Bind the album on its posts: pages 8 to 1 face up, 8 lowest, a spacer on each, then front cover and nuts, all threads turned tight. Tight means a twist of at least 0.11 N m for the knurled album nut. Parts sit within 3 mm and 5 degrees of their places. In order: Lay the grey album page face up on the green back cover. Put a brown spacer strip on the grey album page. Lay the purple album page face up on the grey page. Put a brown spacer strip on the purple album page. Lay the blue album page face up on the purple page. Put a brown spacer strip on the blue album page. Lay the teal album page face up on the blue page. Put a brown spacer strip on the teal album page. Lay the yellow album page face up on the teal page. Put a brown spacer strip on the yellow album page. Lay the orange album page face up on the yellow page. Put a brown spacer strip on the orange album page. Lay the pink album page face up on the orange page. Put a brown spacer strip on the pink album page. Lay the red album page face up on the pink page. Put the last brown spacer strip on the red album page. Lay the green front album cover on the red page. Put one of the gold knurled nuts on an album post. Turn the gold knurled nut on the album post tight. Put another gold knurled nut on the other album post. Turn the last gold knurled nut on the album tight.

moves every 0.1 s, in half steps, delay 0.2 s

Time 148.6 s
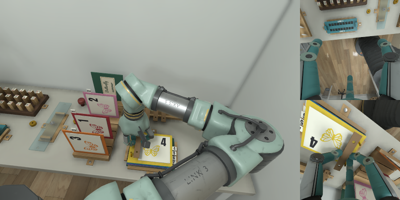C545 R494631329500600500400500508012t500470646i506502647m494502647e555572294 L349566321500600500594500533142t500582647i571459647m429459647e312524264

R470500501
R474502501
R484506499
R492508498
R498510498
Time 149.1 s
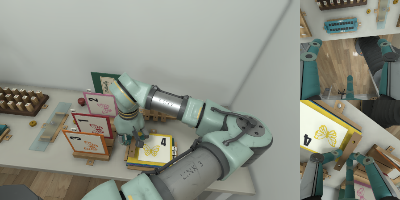C545 R490632330500600500400500510012t500470646i506502647m494502647e553574298 L349566322500600500594500533142t500582647i571459647m429459647e312524264

R500512498
R500516498
R500520498
R498522498
R500516496
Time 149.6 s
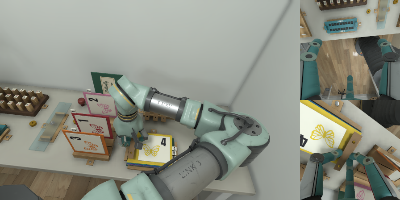C545 R490635330500600500400500510012t500470646i506502647m494502647e552575298 L349566322500600500594500533142t500582647i571459647m429459647e312524264

hold
hold
hold
R498498498t500495500i501502500m498502500
hold
Ri502502500
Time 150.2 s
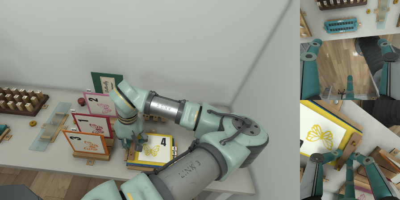C545 R490637330500600500400500509012t500470646i506502647m494502647e552576298 L349566322500600500594500533142t500582647i571459647m429459647e312524264

Rt500497500i502502500m498502500
hold
Ri502501500
Rt500498501i502501500m499501500
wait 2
Rt500498501
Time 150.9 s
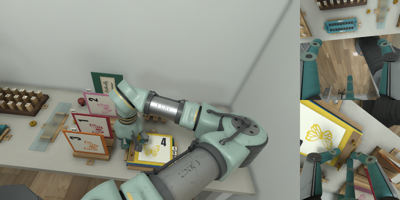C545 R489637330500600500400500509023t500464646i510506647m490506647e552576298 L349566322500600500594500533142t500582647i571459647m429459647e312524264

R500488498t500508500i504503500m495503500
R500470498500496500500t500512500
R500444496500486500500t500513500
R500418492500474500500t500512500i502501500
R501406488500464500500t500504498i493496496m507496496
R501406486500456500500t500503500i501500500m500500499
R501414484500450500500t500504499i497498498m504498498
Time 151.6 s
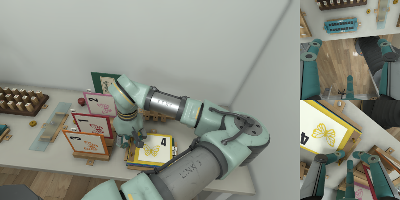C545 R490629329500600500400500502019t500480647i514508647m486508647e553573298 L349566322500600500594500533142t500582647i571459647m429459647e312524264

R501418484500448500500t500510496i492495495m509495495
R501420482500448500500t500502500i503502501m497502501
R501420482500448498500t500498502
R499420482500448498500m493504504
R499422482500448498500
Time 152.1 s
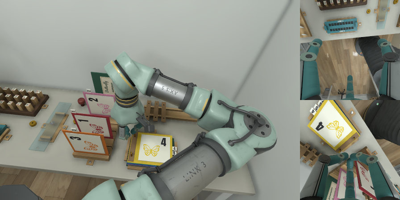C545 R490613327500600500405500469009t500486645i510506644m491506644e553568298 L349566322500600500594500533142t500582647i571459647m429459647e312524264

R493428482500448500500
R483440483500448500500e483472521
R467454483500448500500
R451470484500448500500
R437484485500448500500
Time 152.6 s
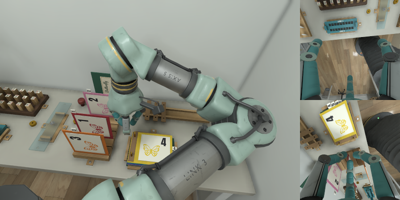C545 R489599324500600500421500438018t500483647i514509646m485509647e550564301 L349566322500600500594500533142t500582647i571459647m429459647e312524264

R427492485500448500500
R423498485500448500500
R421498485500448500500
R421500485500450500500
R421500485500450500500
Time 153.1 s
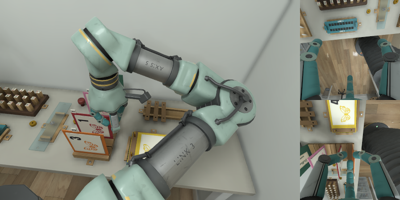C545 R477597322500600500448500415018t500483647i514509646m485509647e540562313 L349566322500600500594500533142t500582647i571459647m429459647e312524264

R421500485500448500500
R419500486500448500500
R429502487500454500500
R448506490500466500500
R468506493
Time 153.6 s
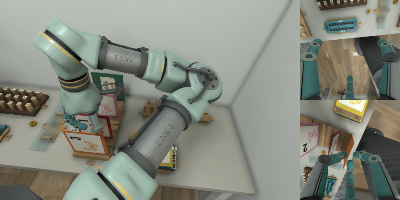C545 R461597320500600500480500402018t500483647i514509646m485509647e526560325 L349566322500600500594500533142t500582647i571459647m429459647e312524264

R486504495500490502500
hold
hold
hold
hold
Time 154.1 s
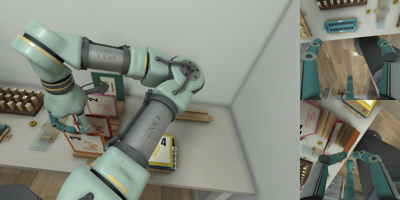C545 R456599319500600500492500400018t500483647i514509646m485509647e522561327 L349566321500600500594500533142t500582647i571459647m429459647e312524264

L500498498
hold
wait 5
R502508496
R502518496
R502530496
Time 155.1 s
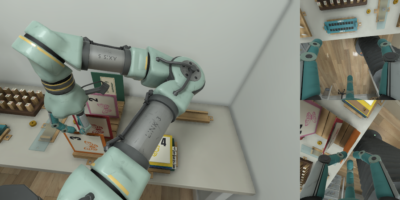C545 R456599319500600500492500400018t500483647i514509646m485509647e522561327 L349566322500600500594500533142t500582647i571459647m429459647e312524264

R502538498
R500542498
R500542498
R500536496
R500526496
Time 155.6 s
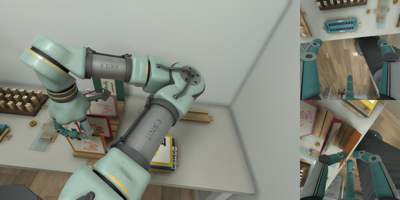C545 R456606319500600500492500400018t500483647i514509646m485509647e523565326 L349566322500600500594500533142t500582647i571459647m429459647e312524264

R500514496
R500506498
hold
hold
hold
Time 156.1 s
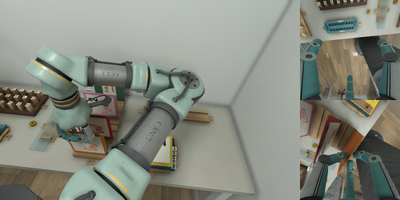C545 R456610319500600500492500400018t500483647i514509646m485509647e524568326 L349566322500600500594500533142t500582647i571459647m429459647e312524264

Rt500505500i497498500m504497500
Ri496498500m505497500
Rt500506500i496498500m505497500
Rt500500499i496497500m506497499
Ri496497500m503498499
Rt500500499i496497500m501499499
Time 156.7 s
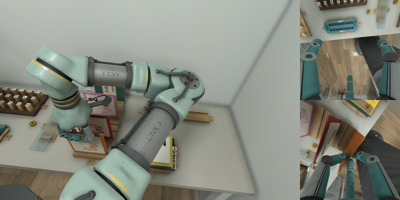C545 R456610319500600500492500400009t500487647i511506647m490506647e524568326 L349566322500600500594500533142t500582647i571459647m429459647e312524264

Ri495497500
Rt500501500i495497500m499500500
Rt500510495i487492491m513492492
Rt500521488i476486479m526485481
R500494498t500528481i469481467m533481469
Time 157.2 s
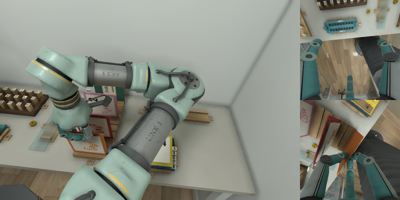C545 R456610319500600500492500400003t500486647i505504647m492504646e524568326 L349566322500600500594500533142t500582647i571459647m429459647e312524264

R500480498i469482469m531482471
R500462496
R504434496t500526483
R514414495500500504500
R550416494501502512500
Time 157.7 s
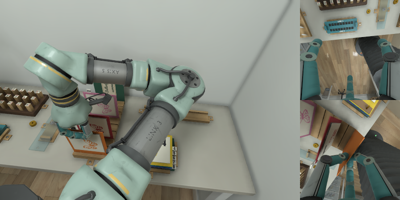C545 R457604319500600500492500400000t500488645i504503645m495503645e524565326 L349566322500600500594500533142t500582647i571459647m429459647e312524264

R590434490501500524500
R626456487501500532500
R644470486504500536500
R650476485504500538500
R650480485504500538500
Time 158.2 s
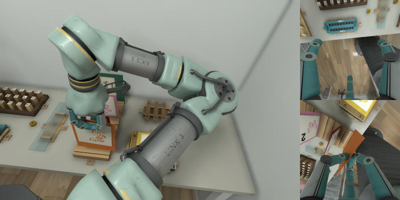C545 R472594317485599501492499400000t500488645i504503645m495503645e545563308 L349566322500600500594500533142t500582647i571459647m429459647e312524264

R650480485504502538500
R646482488502504538500e575506287
R628486494496510536500
R606494503487516535500
R577502513477524529500
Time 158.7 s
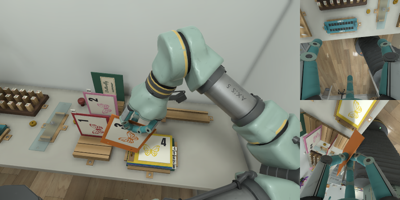C545 R500590315460591502490498401000t500488645i504503645m495503645e566564265 L349566321500600500594500533142t500582647i571459647m429459647e312524264

R555508518471528525500
R539512520467530521500
R533512521465530522500
R531512521465530522500
R531512519465530522500
